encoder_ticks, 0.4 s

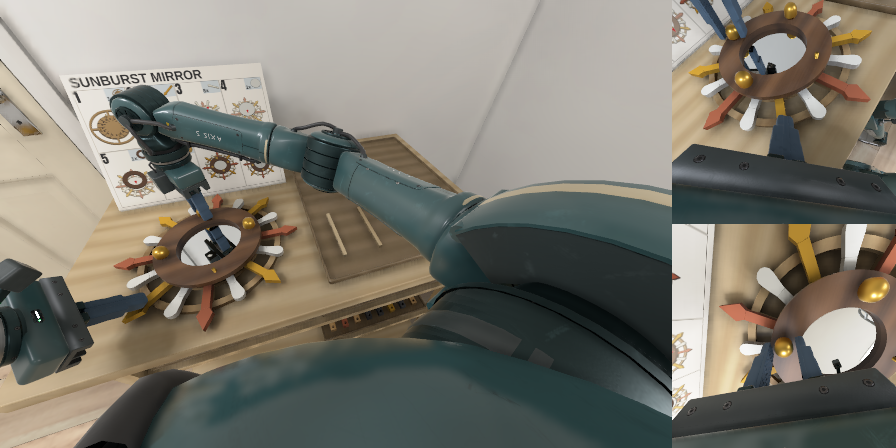R joints 82 5 -67 57 -109 103 125, 570 -34 850, 0 0 -100, -98 -22 0, 32. L joints 109 61 -123 126 -90 26 152, 422 113 836, 31 -65 -70, -94 -13 -30, 0. Torso joints 257. Base. Head -37 46. Camera 93 -49 1187, 56 -42 -72, -61 -80 0
2979,2108,1280,2693,808,3220,3470,32,3286,2740,652,3482,1026,2342,3777,0,257,0,0,2048,1624,2569

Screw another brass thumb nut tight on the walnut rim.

3002,2114,1233,2688,854,3198,2862,32,3284,2738,649,3481,1024,2344,3778,0,257,0,0,2048,1625,2569
